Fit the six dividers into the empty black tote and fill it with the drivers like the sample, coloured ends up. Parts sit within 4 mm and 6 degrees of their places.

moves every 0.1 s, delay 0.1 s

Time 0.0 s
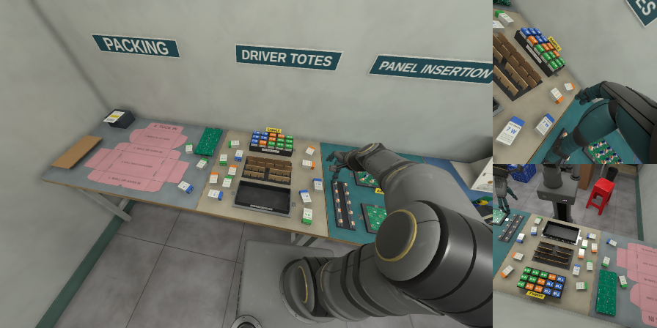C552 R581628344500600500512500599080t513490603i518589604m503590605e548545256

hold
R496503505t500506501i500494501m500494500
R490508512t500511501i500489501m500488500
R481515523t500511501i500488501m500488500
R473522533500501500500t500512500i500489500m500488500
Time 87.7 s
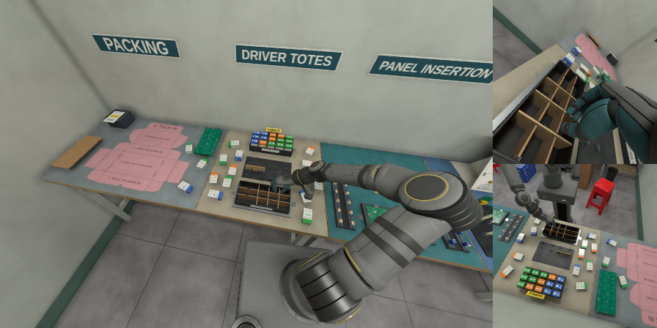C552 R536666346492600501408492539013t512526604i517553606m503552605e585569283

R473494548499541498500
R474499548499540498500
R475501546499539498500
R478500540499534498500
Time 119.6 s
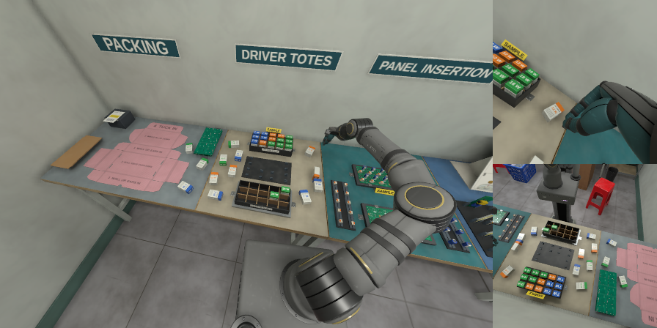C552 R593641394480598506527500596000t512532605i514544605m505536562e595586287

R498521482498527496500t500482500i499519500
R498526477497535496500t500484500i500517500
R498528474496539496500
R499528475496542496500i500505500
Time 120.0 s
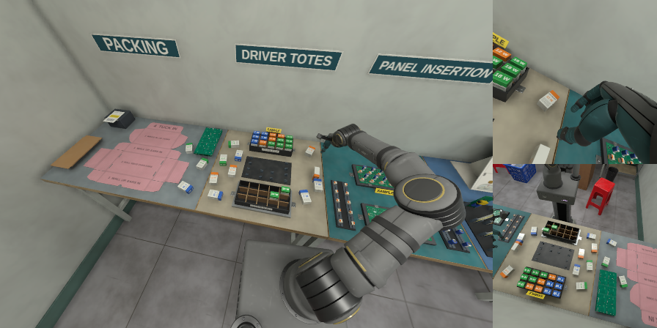C552 R593648388486599508552500585024t512514605i513565605m505536562e589576287

R500528475496542496500
R500529476496542496500
R499529475495542497500
R498531476494542498500
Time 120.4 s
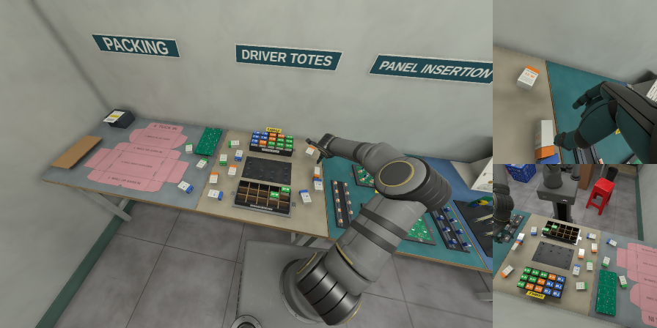C552 R593658379495599509587500550032t512509605i513570605m505536562e579570293

R498533476494541499500
R499535479494538499500
R499534484495531499500
R499528490496522500500
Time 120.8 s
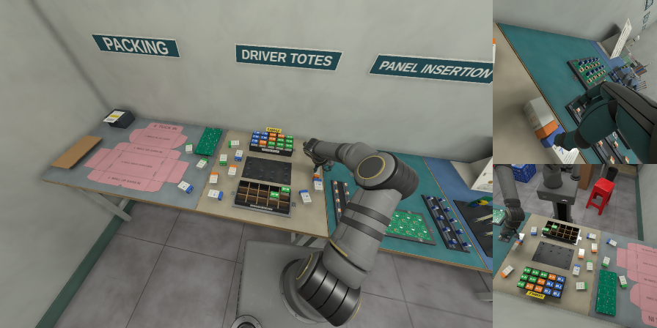C552 R593669371500600503600500502032t512509605i513570605m505536562e575578302

R499517495498512500500
hold
hold
hold
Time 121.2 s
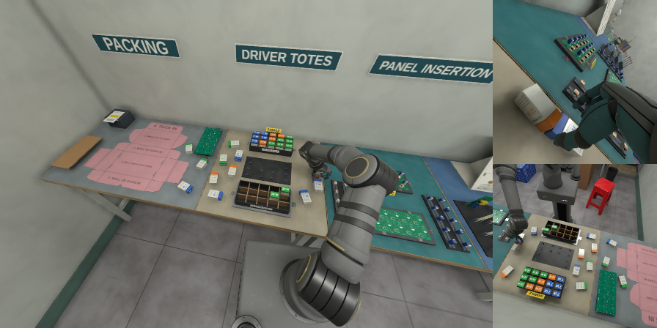C552 R593676368500600500598500482032t512509605i513570605m505536562e574584306

R500508500500498500500
R500516499500497501500t500504500i500498500
R500522499t500505500i500495500
R500521499
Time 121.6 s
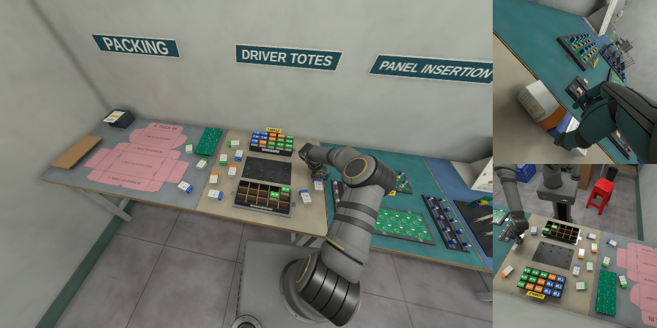C552 R593680368500600500599500484030t512510605i513569605m505536562e574585307

R500514500i500498500m500500499
Rt500503500i500499500
R500501500t500500499m500500501
Rt500502500i500497500m500500501
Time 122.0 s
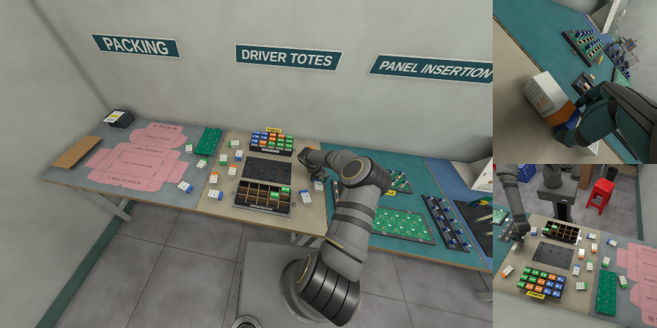C552 R592684368500600500599500485024t512514605i513566605m505537562e575589308

Rt500505500i500494500
Rt500504500
Rt500501500i500498500
R500499499t500501499i500497499m500500499
R500497496m500500498e503497497
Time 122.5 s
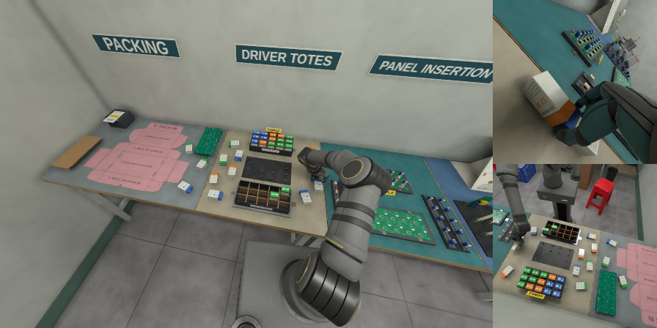C552 R592684368500600500599500485022t512515605i512563606m505536563e575589308

R499494493e504493494
R499487492i500499500m500500498e504488492
R499481493
R499475495
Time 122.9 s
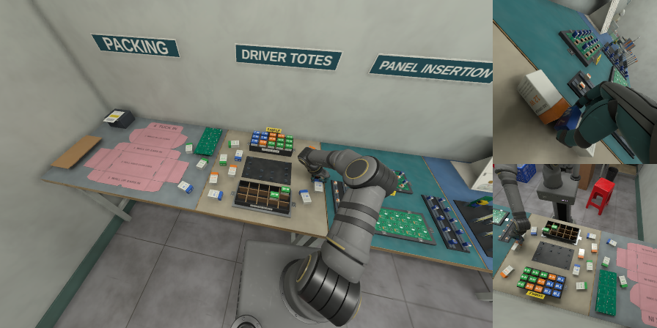C552 R592682366500600500599500485022t512515604i512563605m505537560e576587307

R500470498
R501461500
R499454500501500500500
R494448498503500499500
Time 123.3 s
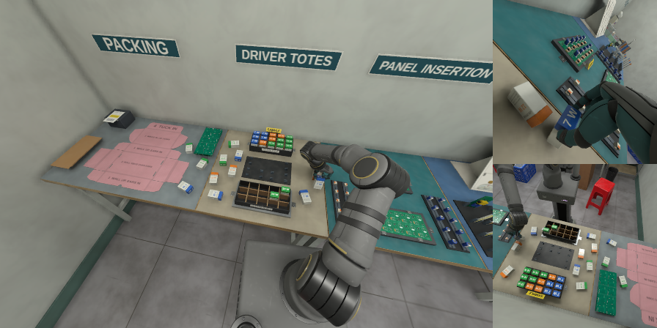C552 R592671365500600500599500485022t512515604i512563605m505536560e575580303

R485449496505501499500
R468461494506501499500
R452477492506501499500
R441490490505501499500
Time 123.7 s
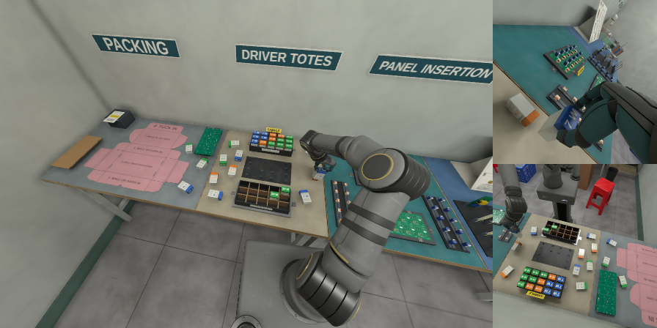C552 R585655364501600506599500484022t512515604i512563605m505536560e572569297

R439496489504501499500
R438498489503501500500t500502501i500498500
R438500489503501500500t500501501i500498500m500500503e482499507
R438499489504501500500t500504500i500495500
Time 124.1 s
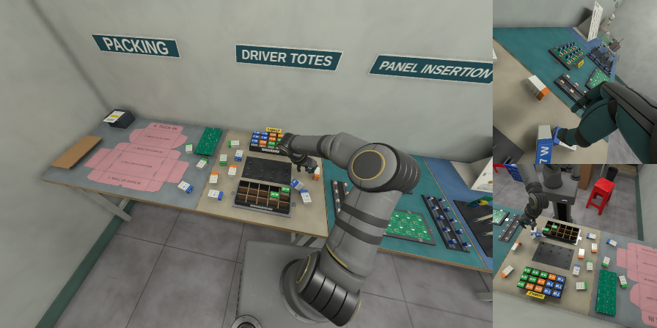C552 R564653360502599512599500483019t513517604i512561605m505536560e564564296

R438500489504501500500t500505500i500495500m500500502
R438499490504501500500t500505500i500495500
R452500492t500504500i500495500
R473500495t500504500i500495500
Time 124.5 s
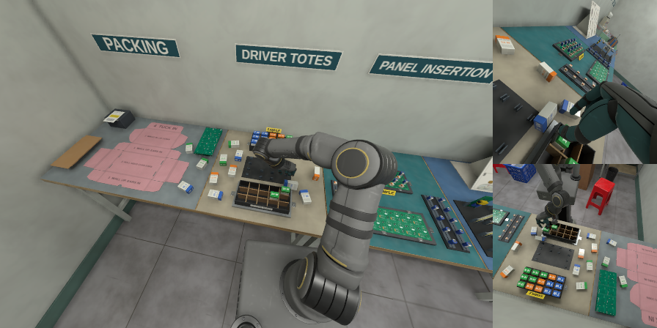C552 R542653357503599517598500482012t513522605i513556605m505536562e557565299

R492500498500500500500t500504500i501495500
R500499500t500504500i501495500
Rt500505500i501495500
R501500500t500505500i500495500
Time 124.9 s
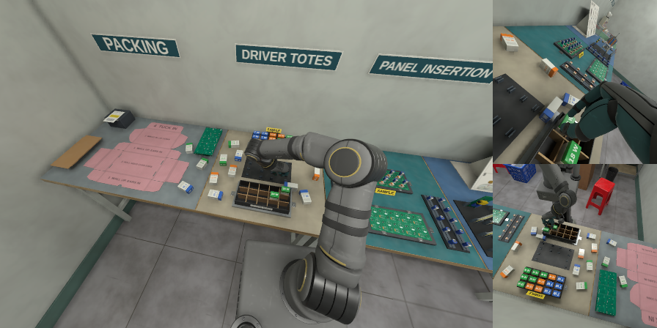C552 R537653356503598517598500482005t513526605i513550606m505536562e554565301

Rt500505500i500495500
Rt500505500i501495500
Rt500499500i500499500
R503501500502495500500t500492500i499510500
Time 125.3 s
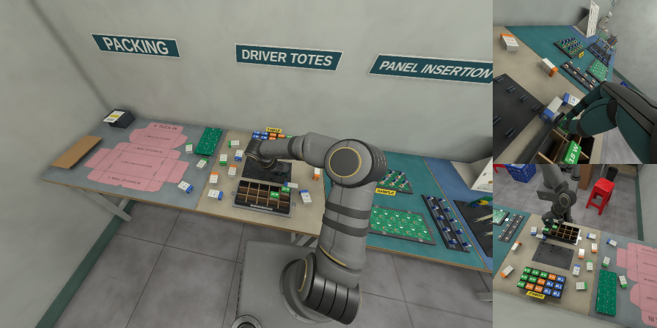C552 R537653356503598517598500482000t513532605i514545606m505536562e554565301

R507504500504488500500t500486500i499517500
R513507501508478500500t500486500i499517500
R517509501510471500500
R520511501512466501500
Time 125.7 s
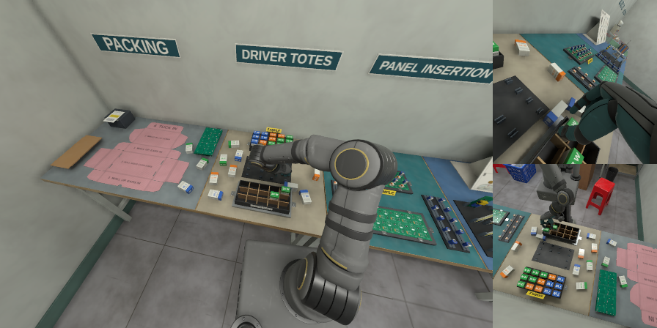C552 R540654356500597523600501498017t513518605i513561606m505536562e555563298

R521512501512464502500
R522513501512463504500
R522513501511463505500e518491476
R522513501511463506500e529499481
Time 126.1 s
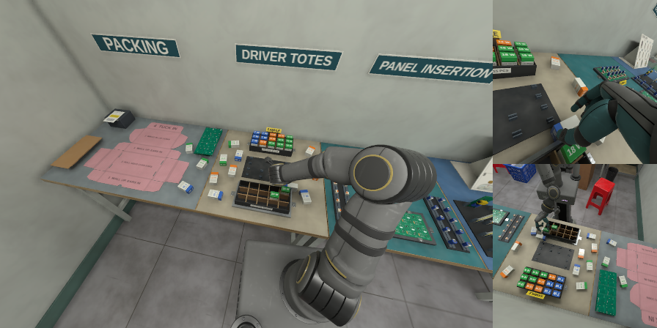C552 R547659357485593534591500541022t513515605i513563606m505536562e558556288

R521513501510463508500e546509483
R520514502509462510500e564522481
R521515503508463511500e580539474
R521517504507463511500e589560466
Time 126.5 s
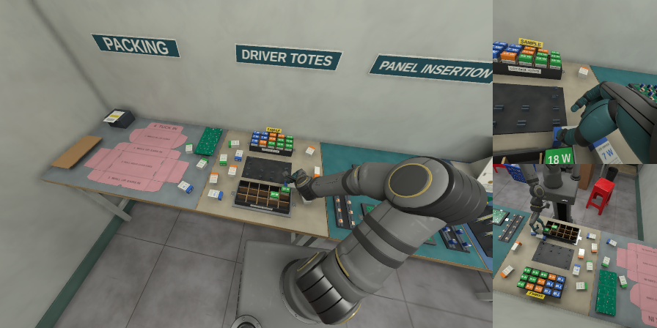C552 R553663357461586532564501577022t513515605i513563606m505536562e572558282

R521520505507464511500e586580459
R518523505506470509500
R514525504505478507500
R508519503503487504500
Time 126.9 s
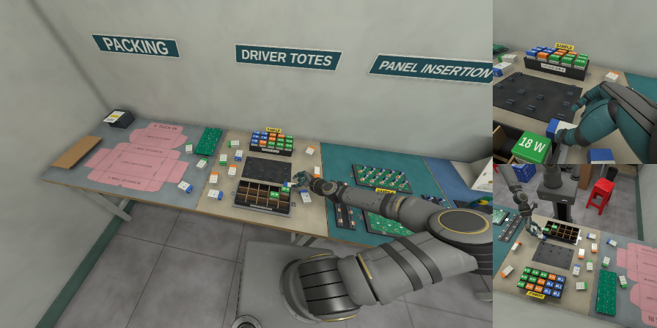C552 R558671358440579517528501596022t513515605i513563606m505536562e600581270

hold
hold
hold
R500500501
hold
